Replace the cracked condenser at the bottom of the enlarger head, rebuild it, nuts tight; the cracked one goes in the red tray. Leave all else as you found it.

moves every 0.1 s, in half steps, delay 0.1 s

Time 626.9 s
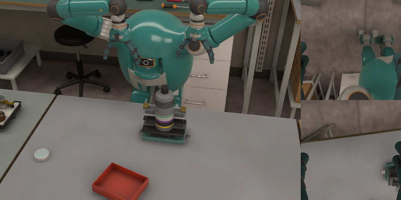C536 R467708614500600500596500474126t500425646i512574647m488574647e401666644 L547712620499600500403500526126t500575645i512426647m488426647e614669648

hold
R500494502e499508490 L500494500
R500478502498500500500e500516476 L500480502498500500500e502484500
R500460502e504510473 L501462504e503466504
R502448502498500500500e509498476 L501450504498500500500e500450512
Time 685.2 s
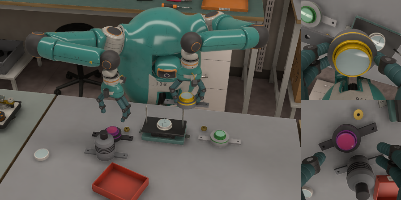C536 R464728547498600498588501453077t500453645i512546647m488546646e396670575 L535713548500600500401500488061t500542645i512462647m488464647e600669584

R589452505t500500501i500499500m500499500 L599508482e562506534
R599474506t500507500i500495500m500495500 L593508482
R603492507502500498500t500503500i500497500m500498500 L571510487
R605502507t500509499i500493500m500492500 L548514493
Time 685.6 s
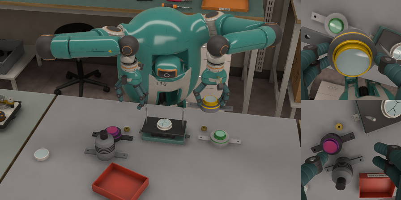C536 R483716548498600499588501453068t500457646i512542647m488541646e411666562 L556715544500600500401500488061t500542645i512462647m488464647e614670591

R603508507t500499500i500499500m500500501 L522508496
R597510506m500501500e590496461
R575512504i500502500
R549512505500498498500
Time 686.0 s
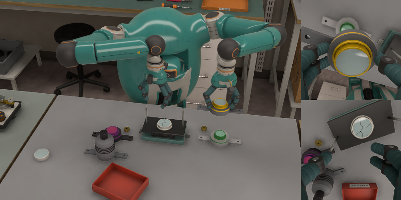C536 R505717550499600500588501453060t500461645i512538647m488538647e432666550 L562717543500600500401500488061t500542645i512462647m488464647e617672593

R522508504
hold
hold
hold
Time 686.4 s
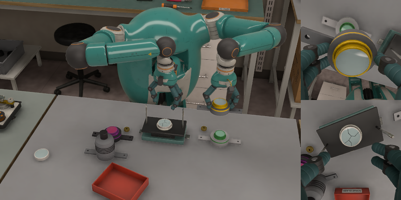C536 R512719550500600500588500453063t500459646i512539647m488540646e438667548 L562717543500600500401500488061t500542645i512462647m488464647e617672593

R500518498
R500540498
R500564500
R500578500
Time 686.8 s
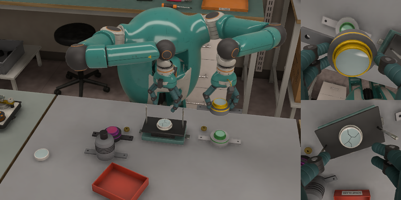C536 R512723550500600500589500453063t500459646i512539647m488540646e438669547 L562717543500600500401500488061t500542645i512462647m488464647e617672593

R500580502502500500500
R500570502
R498552500e500520496
R500534500
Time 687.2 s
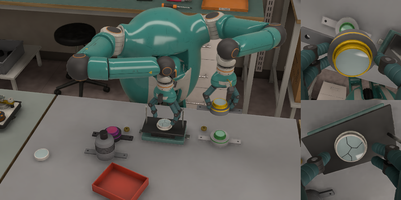C536 R512740550499600500588501453063t500459646i512539647m488540646e438678545 L562717543500600500401500488061t500542645i512462647m488464647e617672593

R500516500
hold
hold
Rt500504500i500496500m500496500
Rt500512500i500488500m500488500
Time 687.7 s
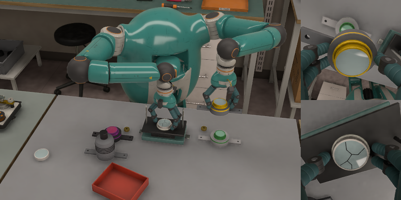C536 R512744550500600500588500453063t500459646i512539647m488540646e438679545 L562717543500600500401500488061t500542645i512462647m488464647e617672593

Rt500512500i500488500m500488500
Rt500502500i500498500m500498500
Rt500504499i500497499m500499500
Rt500506498m500498499
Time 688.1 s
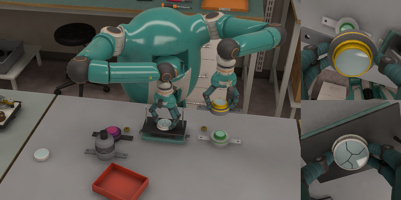C536 R512744550500600500588500453049t500466646i512532647m488532647e438679545 L562717543500600500401500488061t500542645i512462647m488464647e617672593

Rt500509498i500493499m500494499
Rt500509498i500492499m500493499
Rt500510498i500491499m500493499
Rt500511498i500491498m500492499
Rt500512497i500490498
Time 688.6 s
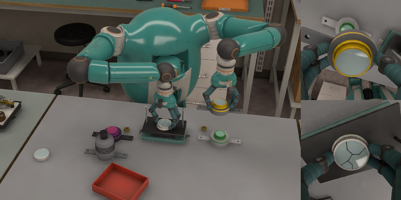C536 R512744550500600500588500453048t500467645i512532647m488531646e438679545 L562717543500600500401500488061t500542645i512462647m488464647e617672593

R500496500t500513497m500491498
R500478500
R500454500t500514497i500489498m500490498
R500426500
R500406500
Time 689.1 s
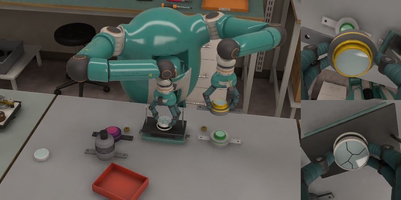C536 R512739550500600500588500453047t500467645i512532647m488531646e438677545 L562717543500600500401500488061t500542645i512462647m488464647e617672593

R500398500
R500402498
R493422487e497460514
R485448471
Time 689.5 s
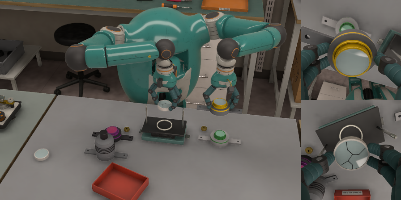C536 R512718550500600500588500453047t500468645i512532647m488531646e438667548 L562717543500600500401500488061t500542645i512462647m488464647e617672593

R473484449
R463516429
R455534418
R453538416498500500500
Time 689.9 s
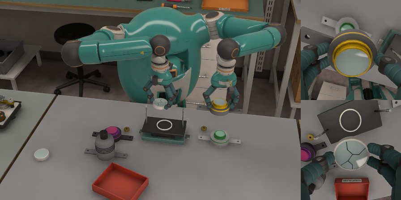C536 R506713540500600501588500453047t500468645i512532647m488531646e433666550 L562717543500600500401500488061t500542645i512462647m488464647e617672593

R453540416
R453538414
R455538414
R455540414e492518499
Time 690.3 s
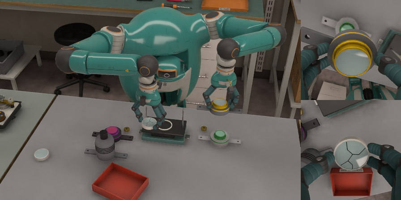C536 R495722521500600501588500453047t500468645i512532647m488531646e428673550 L562717543500600500401500488061t500542645i512462647m488464647e617672593

R453540416
R453538416
R455540416
R455540416
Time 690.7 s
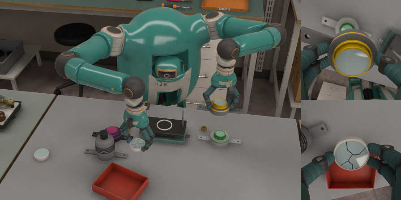C536 R485731502500600501588501453047t500468645i512532647m488531646e427677549 L562717543500600500401500488061t500542645i512462647m488464647e617672593

R455540418
R460540424
R470536441
R480526462
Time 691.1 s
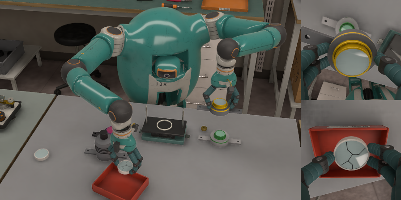C536 R475739485500600501588501453047t500468645i512532647m488531646e433684546 L562717543500600500401500488061t500542645i512462647m488464647e617672593

R490514483
hold
hold
hold
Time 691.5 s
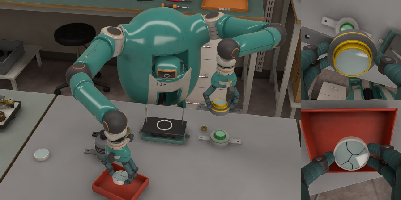C536 R472743480499600500588501453047t500468645i512532647m488531646e436686545 L562717543500600500401500488061t500542645i512462647m488464647e617672593

hold
hold
R500520500
R500540500
R500550500e498518500
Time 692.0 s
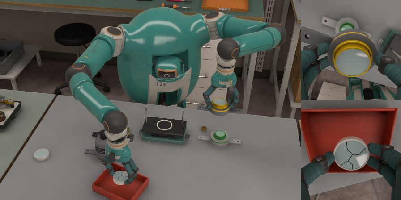C536 R472745480499600500588500453047t500468645i512532647m488531646e436687545 L562717543500600500401500488061t500542645i512462647m488464647e617672593

R500544500500500498500e498514500
R500534500
R500522502
hold
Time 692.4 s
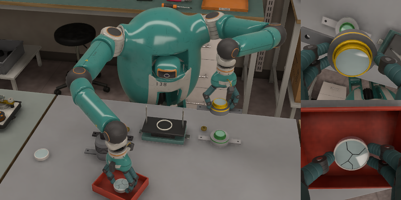C536 R472754480500600500588500453047t500468645i512532647m488531646e436690544 L562717543500600500401500488061t500542645i512462647m488464647e617672593

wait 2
Rt500507499i500494499m500495499
Rt500500501i500499500m500500501
R500500500t500498500i500502500m500502500
R500494500t500498500i500503500m500503500
R498474500t500497500i500504500m500504500
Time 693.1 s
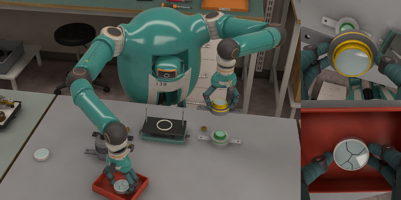C536 R472755480500600500588500453051t500465646i512533647m488533647e436691544 L562717543500600500401500488061t500542645i512462647m488464647e617672593

R498446500t500494500i500506500m500506500
R496422502t500495500
R488414505
R462436518
